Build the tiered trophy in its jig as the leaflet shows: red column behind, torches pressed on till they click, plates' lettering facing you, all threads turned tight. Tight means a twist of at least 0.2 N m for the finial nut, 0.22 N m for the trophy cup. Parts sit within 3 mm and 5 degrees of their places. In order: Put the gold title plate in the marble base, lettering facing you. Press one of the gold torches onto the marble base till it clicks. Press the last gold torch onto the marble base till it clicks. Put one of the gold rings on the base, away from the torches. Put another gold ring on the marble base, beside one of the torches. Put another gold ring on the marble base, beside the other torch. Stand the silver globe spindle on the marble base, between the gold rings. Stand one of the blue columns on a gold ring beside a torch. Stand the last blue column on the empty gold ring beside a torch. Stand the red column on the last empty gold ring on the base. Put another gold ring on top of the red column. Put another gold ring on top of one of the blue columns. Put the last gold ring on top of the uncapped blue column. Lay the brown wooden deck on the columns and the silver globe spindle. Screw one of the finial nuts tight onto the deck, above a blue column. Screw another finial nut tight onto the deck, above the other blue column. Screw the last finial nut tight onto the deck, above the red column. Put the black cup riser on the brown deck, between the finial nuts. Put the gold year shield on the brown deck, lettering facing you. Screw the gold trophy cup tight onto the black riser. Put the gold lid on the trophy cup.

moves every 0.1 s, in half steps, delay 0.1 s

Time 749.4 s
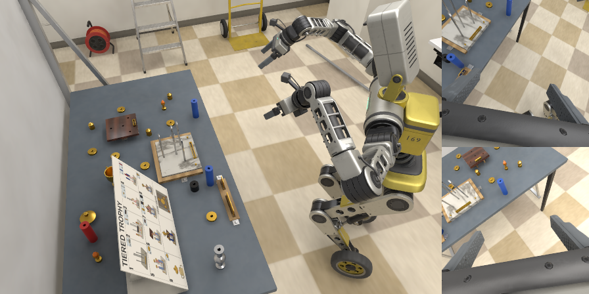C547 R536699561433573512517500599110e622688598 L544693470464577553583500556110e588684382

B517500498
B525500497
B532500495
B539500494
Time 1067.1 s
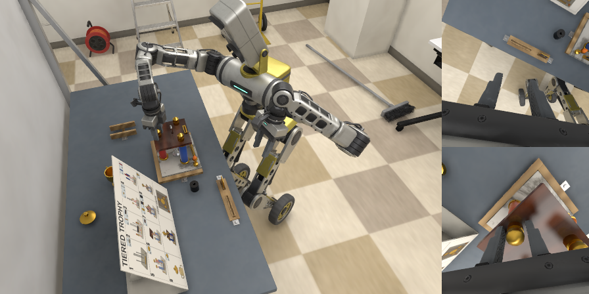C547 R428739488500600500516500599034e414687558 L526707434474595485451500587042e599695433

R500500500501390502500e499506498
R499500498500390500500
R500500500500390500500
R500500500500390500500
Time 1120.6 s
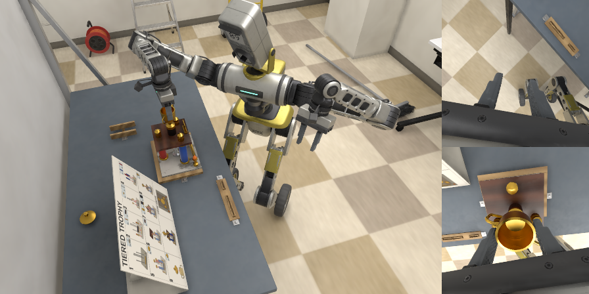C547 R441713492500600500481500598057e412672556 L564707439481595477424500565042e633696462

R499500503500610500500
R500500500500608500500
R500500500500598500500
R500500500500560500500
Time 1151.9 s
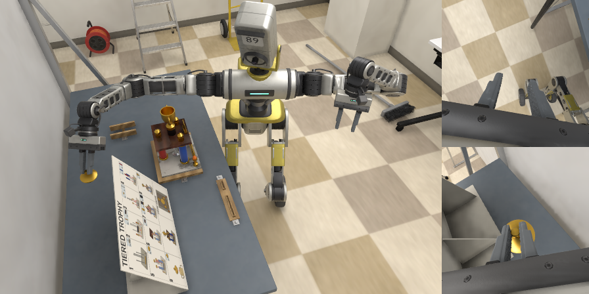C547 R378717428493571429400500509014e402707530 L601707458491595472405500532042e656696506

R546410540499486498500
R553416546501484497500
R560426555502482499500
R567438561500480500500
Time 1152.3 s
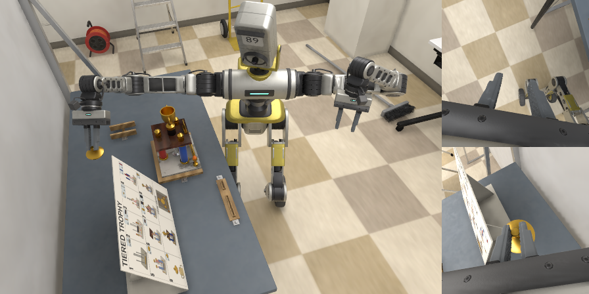C547 R387700437500570429400500500014e402706530 L601707458491595472405500532042e656696506

R574458566500478500500
R579474573502476499500
R581488576501476497500e500530522 Le500498500
R584498577501474497500
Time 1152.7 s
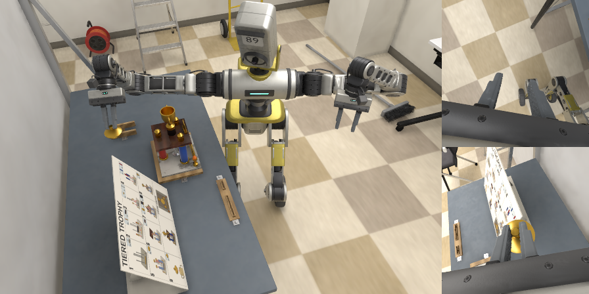C547 R405692454512570430401500483014e402711536 L601707458491596472405500532042e656695506

R586502578502474499500
R585504579502474499500
R583506580502474499500
R583506580502474499500e504522527
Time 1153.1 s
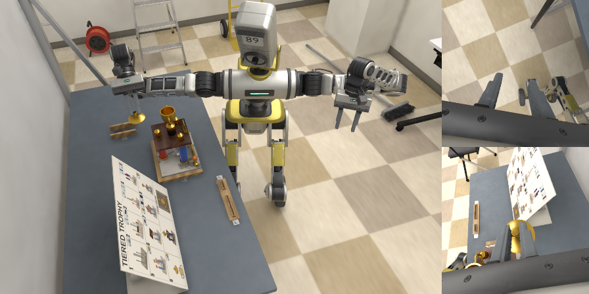C547 R421692469523570433405500468014e402716540 L601707458491595472405500532042e656695506

R582506578502474499500e504518527
R580510575501476497500e506516526
R565520562501480497500
R546528545502484499500
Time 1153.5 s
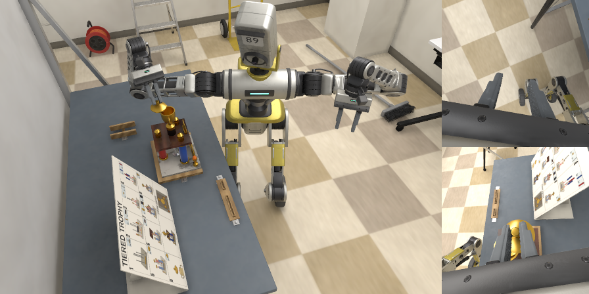C547 R439695487534570437412500452014e404722546 L601707458491595472405500532042e656695506

R526528523502490499500
R511522508
R504512503
hold
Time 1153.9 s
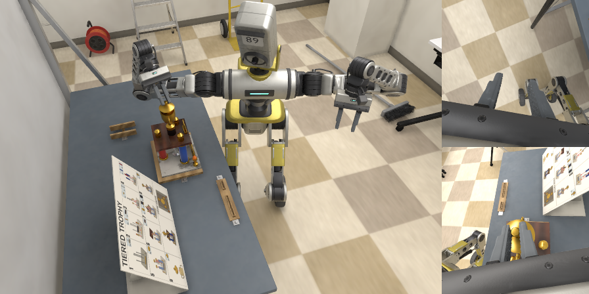C547 R442700490537570439414501449014e405726549 L601707458491595472405500532042e656695506

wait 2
R500502500
R500506500500498500500
R498510501
R498512501
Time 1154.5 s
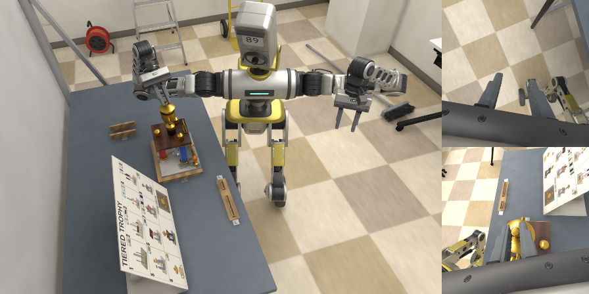C547 R442701490538570440415501448014e406727550 L601707458491595472405500532042e656695506

R500512500
R500512500
R500510500
hold
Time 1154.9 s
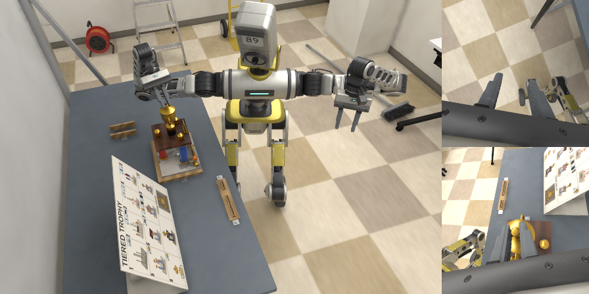C547 R442703490538570440415501448014e406729552 L601707458491595472405500532042e656695506

hold
R500500500500500500512
hold
hold
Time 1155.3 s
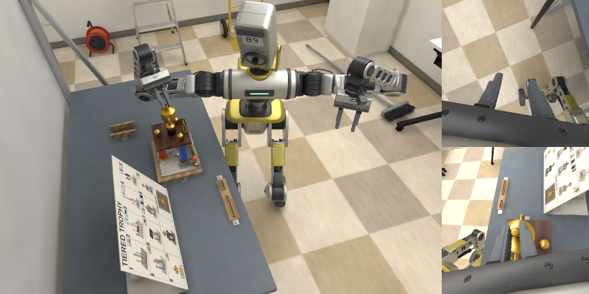C547 R442704490538570440415501448023e406729552 L601707458491595472405500532042e656695506

hold
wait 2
R500478500
R500458496
R495460471
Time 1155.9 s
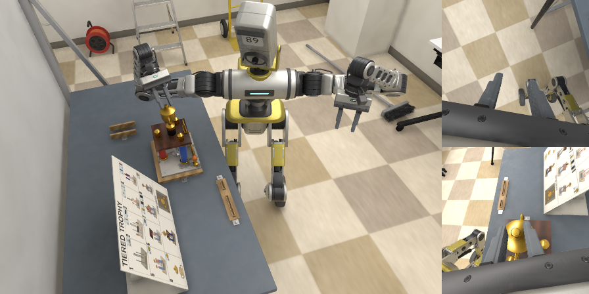C547 R442700490538570440415501448026e405725549 L601707458491595472405500532042e656695506

R489472445500500500534
R486486429
R487498422
R485502418
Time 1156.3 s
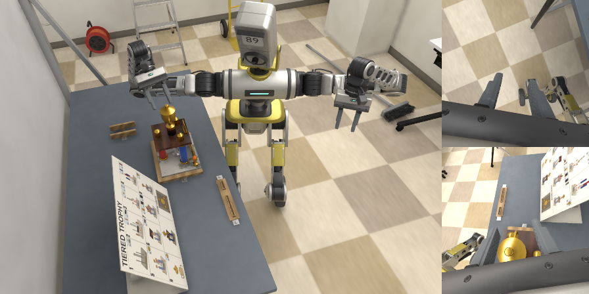C547 R440695480538571440415501447060e403719545 L601707458491595472405500532042e656695506

R483502419
R483502419
R486502420
R489502430
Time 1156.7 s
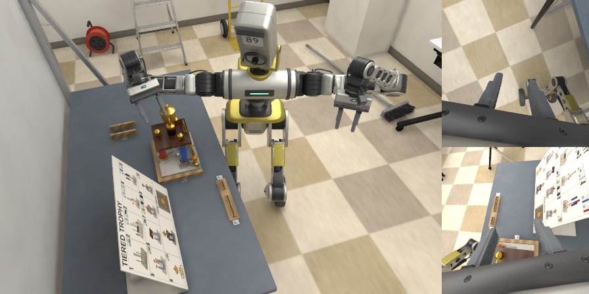C547 R436696460538571440415501447060e402710537 L601707458491595472405500532042e656695506

R488502443
R491500462
R495500476
hold
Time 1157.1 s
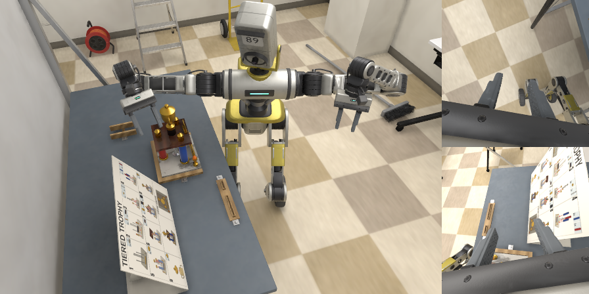C547 R434696450538571440415501447060e402707533 L601707458491595472405500532042e656695506

hold
hold
hold
R500500500
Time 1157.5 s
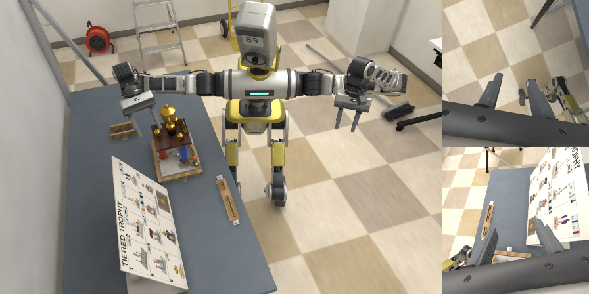C547 R434696448538570440415501448060e402707533 L601707458491595472405500532042e656695506

hold
hold
hold
hold
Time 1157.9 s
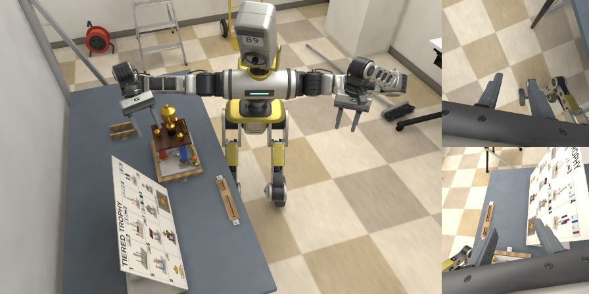C547 R434696448538570440415501448060e402707533 L601707458491595472405500532042e656695506

hold
hold
hold
hold
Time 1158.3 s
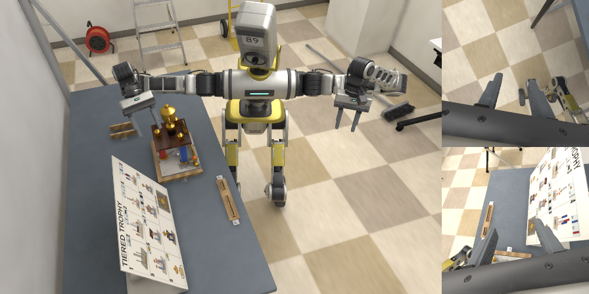C547 R434696448538570440415501448060e402707533 L601707458491595472405500532042e656695506

done
